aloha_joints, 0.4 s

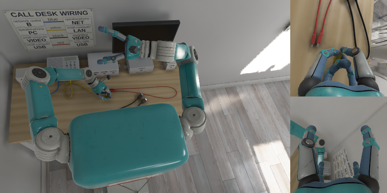R joints 84 31 -20 128 66 -64 134, 305 51 630, 26 96 -7, 96 -27 -4, 126, tips 0 -73 123, 72 0 123, 0 72 123, -72 0 123. L joints 79 31 -108 80 -37 41 -95, 397 34 39, -33 -54 -77, -40 -66 63, 0, tips 0 15 124, 5 0 120, 0 17 79, -15 0 123. Torso joints 483. Base. Camera -165 91 1196, 40 -22 -89, -21 -97 15
[1.384, 0.543, -1.885, 1.388, -0.642, 0.711, -1.652, 0.00, 0.000, 0.015, 0.124, 0.005, 0.000, 0.120, 0.000, 0.017, 0.079, -0.015, 0.000, 0.123, 1.467, 0.533, -0.350, 2.234, 1.157, -1.122, 2.336, 1.00, 0.000, -0.073, 0.123, 0.072, 0.000, 0.123, 0.000, 0.072, 0.123, -0.072, 0.000, 0.123, 0.483, 0.000, 0.000, 0.000]

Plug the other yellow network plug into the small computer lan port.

[1.410, 0.562, -1.882, 1.422, -0.642, 0.713, -1.631, 0.00, 0.000, 0.016, 0.124, -0.011, 0.000, 0.109, 0.000, 0.017, 0.079, 0.006, 0.000, 0.111, 1.467, 0.533, -0.350, 2.234, 1.157, -1.122, 2.336, 1.00, 0.000, -0.073, 0.123, 0.072, 0.000, 0.123, 0.000, 0.072, 0.123, -0.072, 0.000, 0.123, 0.483, 0.000, 0.000, 0.000]
